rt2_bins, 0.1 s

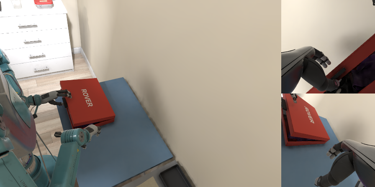R 339 -209 154, 1 0 -100, 89 46 0, 70, tips 15 4 124, 21 89 125, 4 90 125. L 338 124 111, 76 -10 -64, -64 8 -77, 50, tips 16 -15 124, 21 -79 126, 4 -79 125. Base. Camera 180 -635 986, 49 49 -72, 81 -57 16

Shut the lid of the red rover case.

0 128 128 128 128 128 128 70 128 128 128 128 128 128 128 128 128 127 127 122 128 128 128 127 128 128 128 128 128 128 128 128 128 128 128 128
